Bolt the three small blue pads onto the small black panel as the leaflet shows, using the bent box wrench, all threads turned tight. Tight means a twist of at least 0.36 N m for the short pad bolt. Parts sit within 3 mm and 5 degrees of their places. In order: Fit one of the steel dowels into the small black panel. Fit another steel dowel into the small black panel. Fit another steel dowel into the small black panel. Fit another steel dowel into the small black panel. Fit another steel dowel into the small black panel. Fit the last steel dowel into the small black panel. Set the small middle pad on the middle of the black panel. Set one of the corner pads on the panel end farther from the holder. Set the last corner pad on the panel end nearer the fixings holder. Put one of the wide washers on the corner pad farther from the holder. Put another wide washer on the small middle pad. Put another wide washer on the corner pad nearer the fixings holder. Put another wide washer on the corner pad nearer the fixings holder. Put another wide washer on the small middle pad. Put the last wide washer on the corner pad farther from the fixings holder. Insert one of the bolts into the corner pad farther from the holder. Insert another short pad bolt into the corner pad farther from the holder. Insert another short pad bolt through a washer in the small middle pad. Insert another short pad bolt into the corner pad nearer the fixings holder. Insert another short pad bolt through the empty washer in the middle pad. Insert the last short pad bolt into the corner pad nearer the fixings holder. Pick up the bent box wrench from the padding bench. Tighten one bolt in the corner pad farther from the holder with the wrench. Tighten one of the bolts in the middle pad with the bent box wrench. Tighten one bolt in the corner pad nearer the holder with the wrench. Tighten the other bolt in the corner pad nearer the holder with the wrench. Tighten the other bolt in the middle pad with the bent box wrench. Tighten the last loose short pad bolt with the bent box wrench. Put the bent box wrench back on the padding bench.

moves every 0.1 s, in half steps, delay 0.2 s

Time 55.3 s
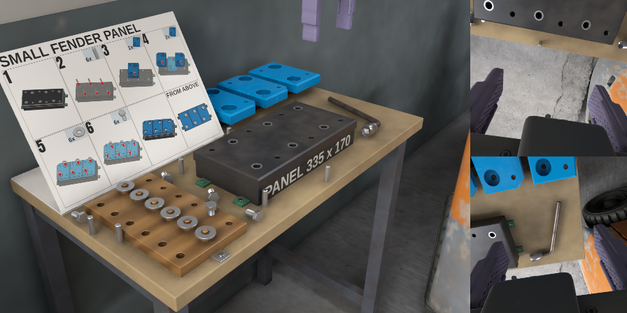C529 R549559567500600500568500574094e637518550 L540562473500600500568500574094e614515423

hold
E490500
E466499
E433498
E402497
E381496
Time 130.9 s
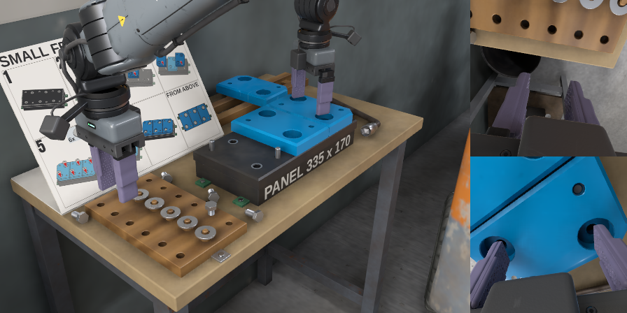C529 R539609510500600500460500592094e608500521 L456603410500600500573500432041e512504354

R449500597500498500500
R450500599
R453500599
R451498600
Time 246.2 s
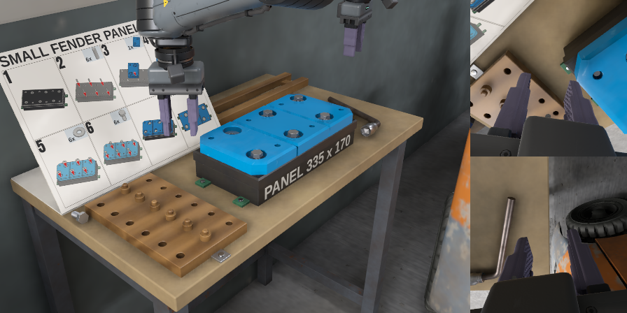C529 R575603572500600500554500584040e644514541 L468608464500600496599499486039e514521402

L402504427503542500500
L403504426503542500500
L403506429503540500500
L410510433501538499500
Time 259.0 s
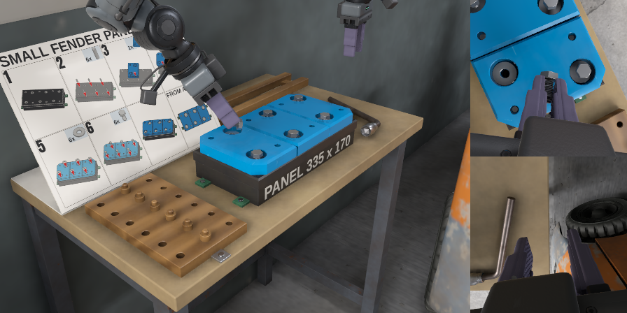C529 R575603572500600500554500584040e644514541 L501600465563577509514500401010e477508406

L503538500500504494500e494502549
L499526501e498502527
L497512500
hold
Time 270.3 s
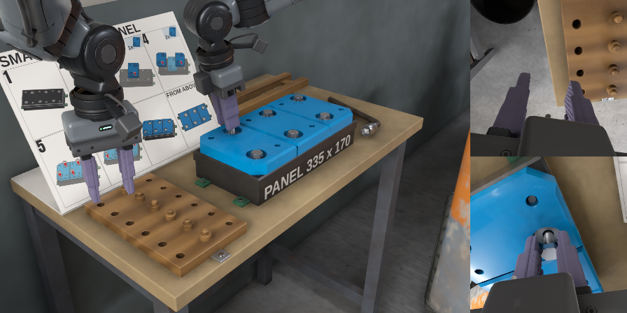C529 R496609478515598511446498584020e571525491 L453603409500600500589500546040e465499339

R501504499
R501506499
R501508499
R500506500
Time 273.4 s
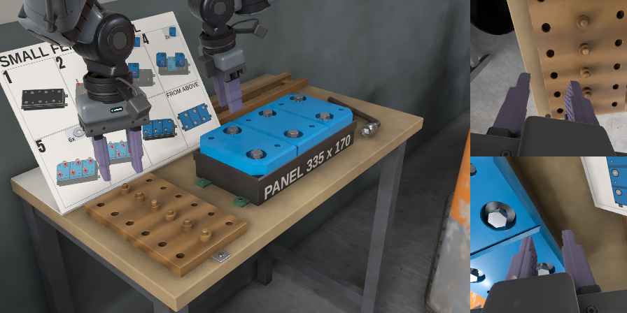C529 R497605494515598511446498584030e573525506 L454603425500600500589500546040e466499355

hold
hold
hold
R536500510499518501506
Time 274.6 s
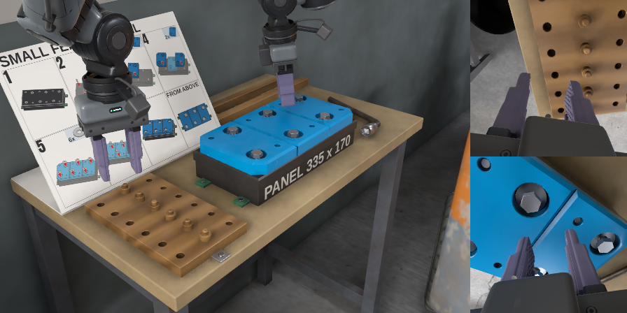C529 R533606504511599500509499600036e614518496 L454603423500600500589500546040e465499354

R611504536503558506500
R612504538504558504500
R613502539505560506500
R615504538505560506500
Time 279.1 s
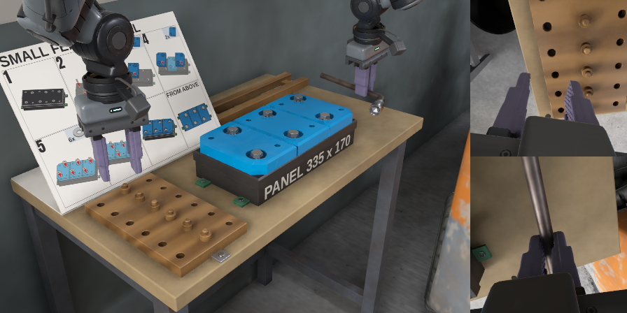C529 R574612531507598519567481572012e631505481 L454603423500600500589500546040e466499354

R472468461536446494500e507502554
R472464461538444497500e496506520
R469462458541444500500
R463460458541442506500
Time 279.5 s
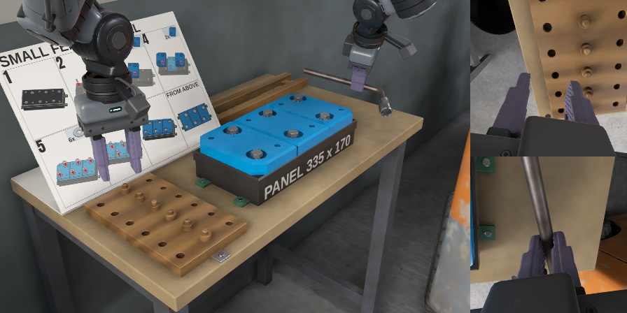C529 R568605522497589546532457585012e635504493 L454603423500600500589500546040e465499354

R461460455539442510500
R462460453538442514500
R459458450536440518500
R458454449533440524500
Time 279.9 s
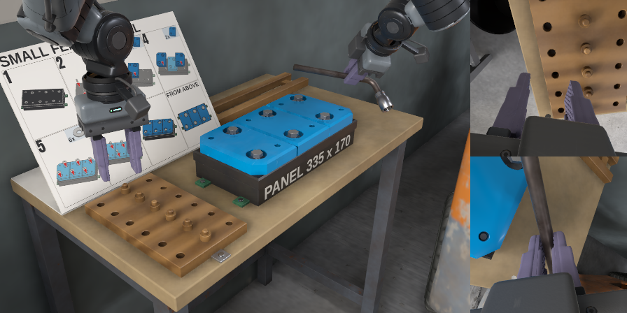C529 R560596512466570563499433574012e636503492 L454603423500600500589500546040e465499354

R457450448530440529500
R459452445527440532500
R460458442523440533500
R461464441517440536500
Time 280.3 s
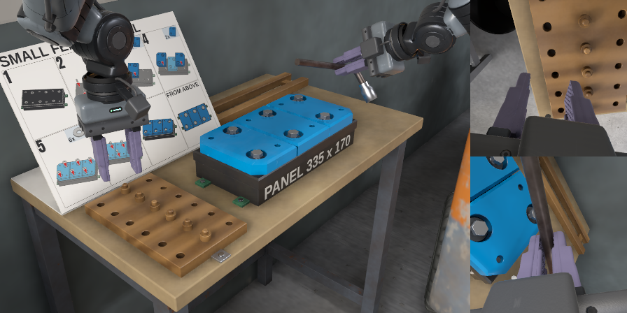C529 R551586500427544551485416552012e639501499 L454603423500600500589500546040e465499354

R461464438514440539500
R467472441510444537500
R473494451505454531500
R480516467502466523500
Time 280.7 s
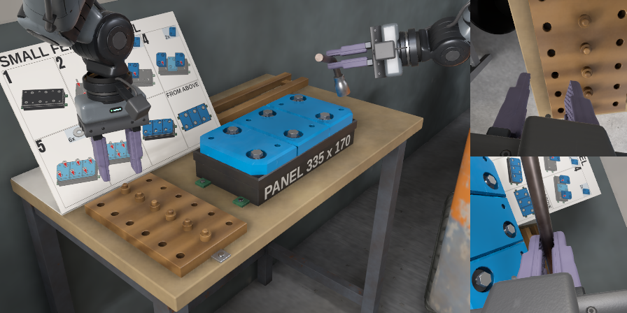C529 R543578486402516516491407535012e635503510 L454603423500600500589500546040e465499354

R488536484500482511500
R496538496
R499520499
hold
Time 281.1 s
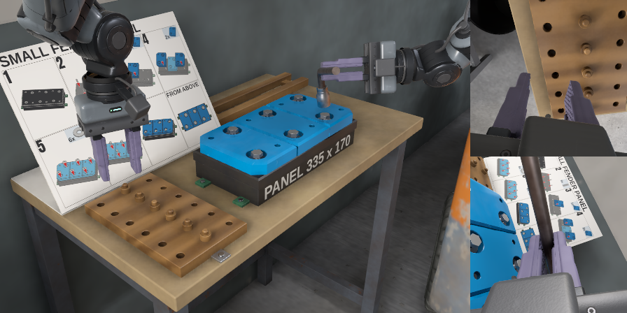C529 R540584481400505500495406534012e629509509 L454603423500600500589500546040e465499354

R500500503
hold
R501502501
R501508501
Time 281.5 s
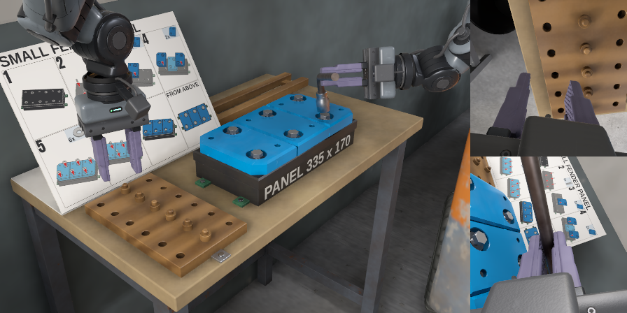C529 R540585481400505500495406534012e628509508 L454603423500600500589500546040e465499354

R499512501500500503500
R499508501
R500504500
R506502500
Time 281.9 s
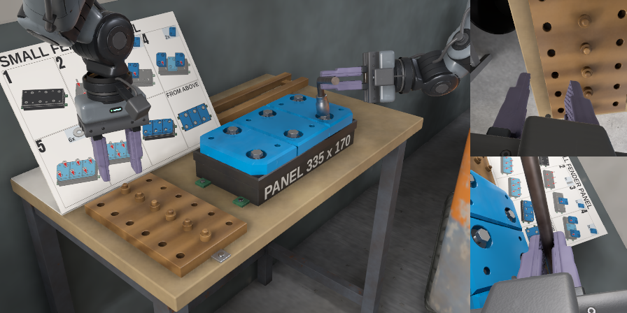C529 R540587481400504500496406534012e627510506 L454603423500600500589500546040e465499354

R506500500
R506500500
R507500502500500503500
R513500502500502511500
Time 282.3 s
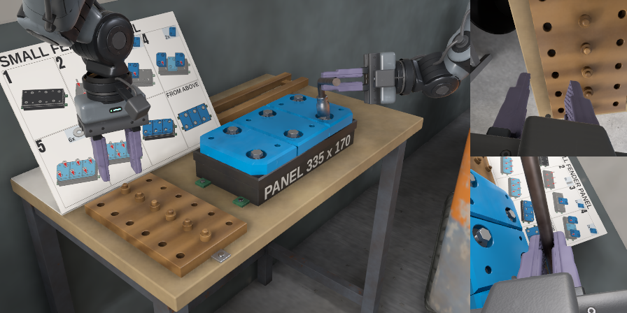C529 R541587481400504500496406534012e627510505 L454603423500600500589500546040e465499354

R515498502499502520500
R515498502499500523500
R514500500501500518500
R506504500
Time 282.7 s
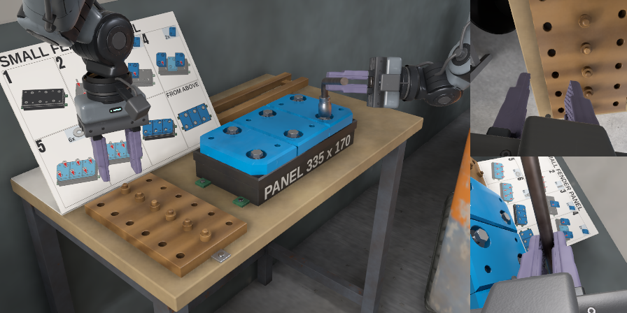C529 R544587482400491500508407535012e624513496 L454603423500600500589500546040e465499354

R500504500500500503500
R500500500499500501500
R500500500
hold
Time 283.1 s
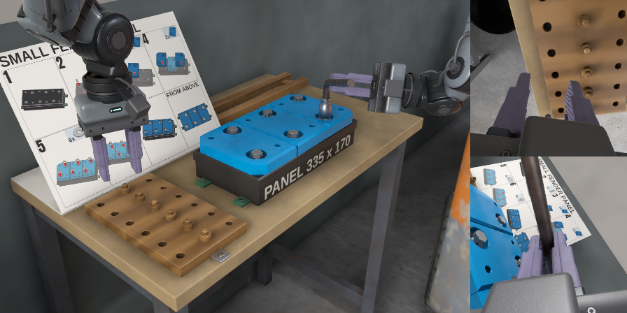C529 R545588482401487500512407535012e621514492 L454603423500600500589500546040e465499354

hold
R499504496504500502500e486506491
R499510493508500500500e478510485
R497512491510500502500
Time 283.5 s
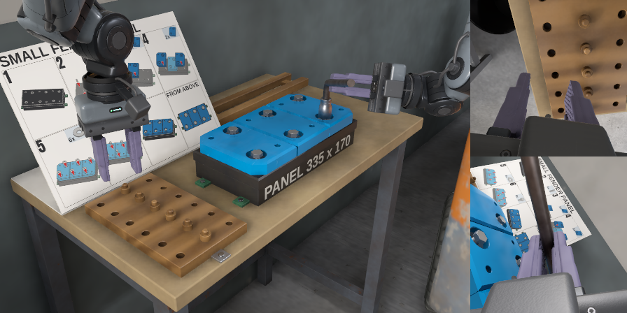C529 R545588482401487500512407535012e621514492 L454603423500600500589500546040e465499354

R499512493508500500521
R499506496506500500500
hold
hold
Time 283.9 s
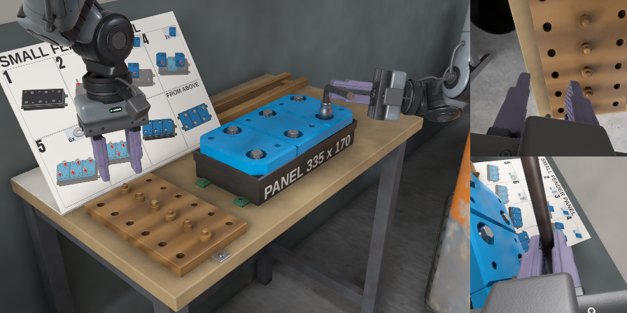C529 R545591480401487499512405527012e616516488 L454603423500600500589500546040e465499354

R500500500
hold
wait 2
R525504501
R547500500
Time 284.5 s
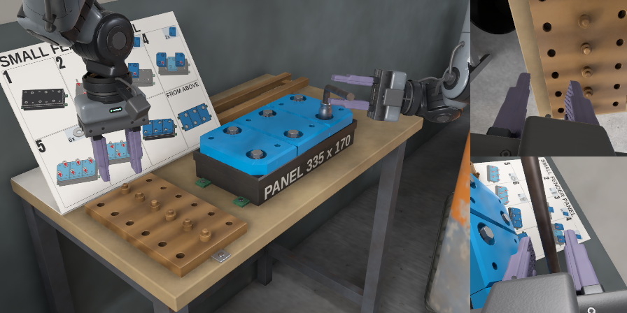C529 R545591480401487499513405528033e616517488 L454603423500600500589500546040e465499354

R535468500
R507434504499502499466
R482432528482514489500
R466450548464526479500
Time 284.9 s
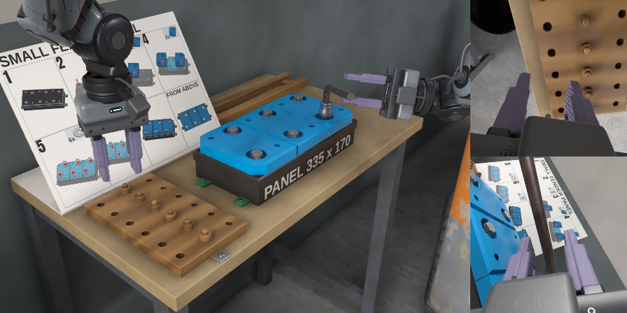C529 R551586480401487499512405528033e625512493 L454603423500600500589500546040e465499354

R458478555451530471500
R457500554445532467500
R462508541442532464500
R469510529442530461500
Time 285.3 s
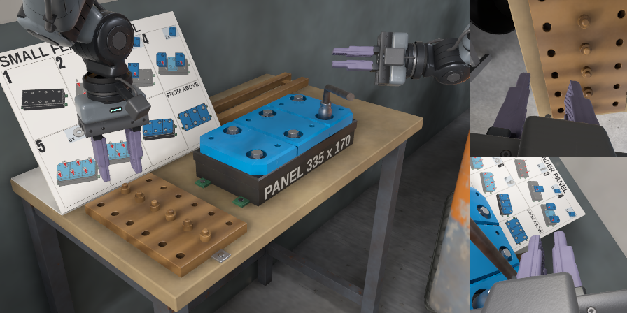C529 R544578490402508519504415553000e635504508 L454603423500600500589500546040e465499354

R480512513442528458500
R487512501442526456500
R498512489446522451500
R511510479451520447500
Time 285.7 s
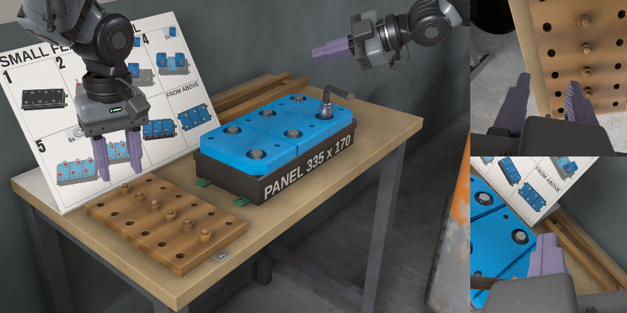C529 R538580495417548528498446584000e640498513 L454603423500600500589500546040e465499354

R525510468452518443500
R537508463457516439500
R552506465468512434500
R563508468477508431500e477528478
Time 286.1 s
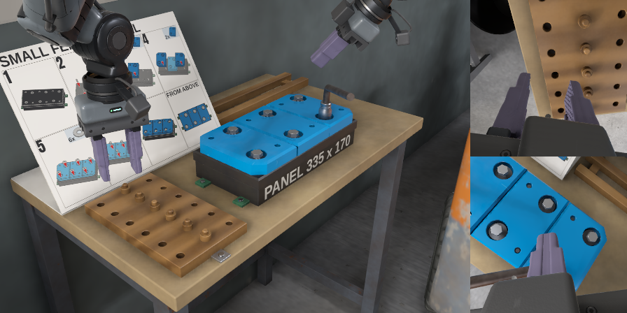C529 R540582491443581516497479598000e641497514 L454603423500600500589500546040e465499354

R562520475485504440500e469534482
R551536488493502454500e469532482
R528550495497500473500
R506556497
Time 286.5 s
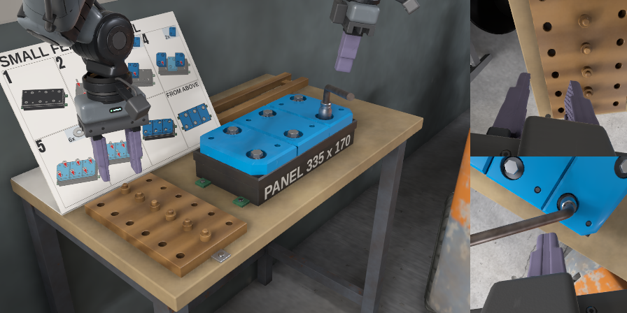C529 R554585484492600501499499600000e635503509 L454603423500600500589500546040e466499354

R485540487
R470516479
R474504486
hold
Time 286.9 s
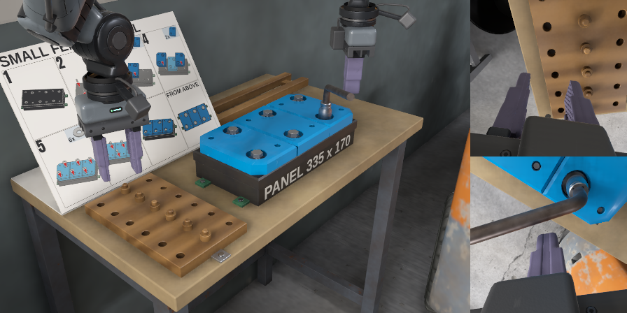C529 R554595482500600500499500600000e631508502 L454603423500600500589500546040e466499354

hold
hold
R482500495500498500500
R463500493500494500500
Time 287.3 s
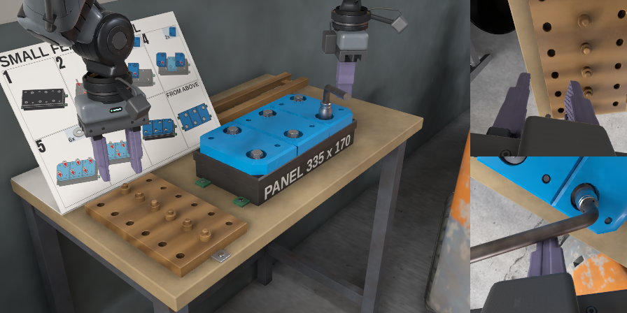C529 R552595481500600500499500600000e630508503 L454603423500600500589500546040e466499354

R438498504500490500500
R423498523500488500500
R421498562499484501500
R443500603500480500500
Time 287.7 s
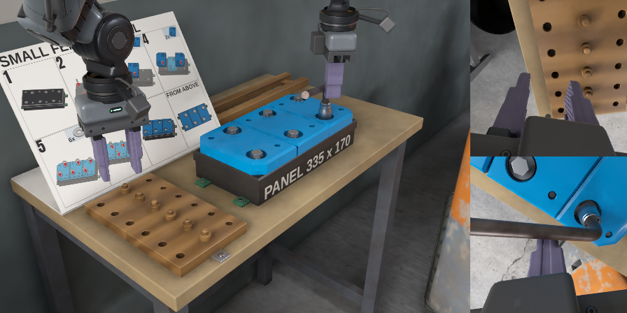C529 R542595481500600500493500600000e620515503 L454603423500600500589500546040e466499354

R500500617500478500500
R553500609501478501500
R607502559501480501500
R624500507501480501500e577430428
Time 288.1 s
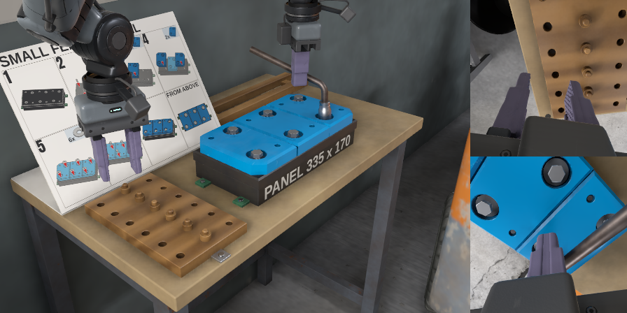C529 R535595502500600500478500598000e622513487 L453602424500600500589500546040e465499354

R607500447501478499500e586430496
R564500402501478499500e571454565
R505502394501480501500e520502586
R460502398500482500500e460550581
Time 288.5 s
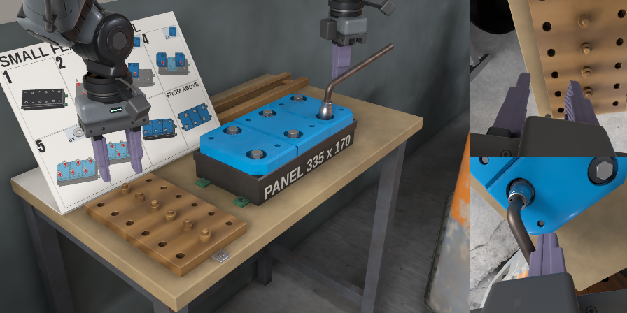C529 R557595499500600500462500593000e638500484 L454603423500600500589500546040e466499354

R417500432500482500500e417574564
R388498479499480499500
R387498534499478499500
R411498586499478501500
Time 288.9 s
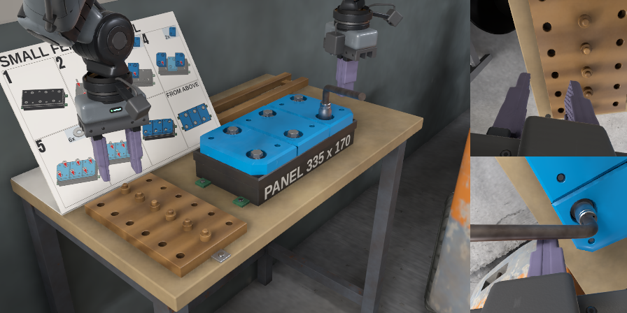C529 R547595482499600501449499586000e623513499 L454603423500600500589500546040e465499354

R472498611499480501500
R536498614500480500500
R592500578500478500500e549452397
R625502526500478500500e564430396
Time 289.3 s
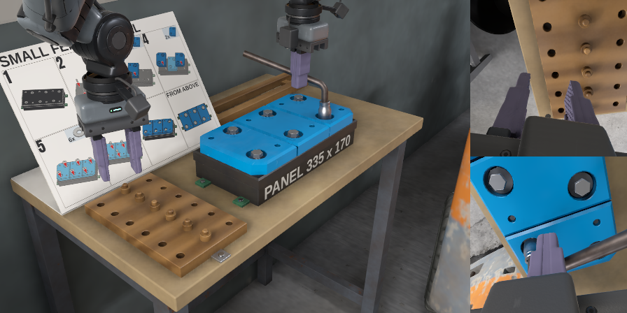C529 R533595500500600500436500577000e620514488 L453603423500600500589500546040e465499354

R616502463501480499500e580426450
R579500412503480500500
R525500389500478500500
R471500393500480500500e486536587
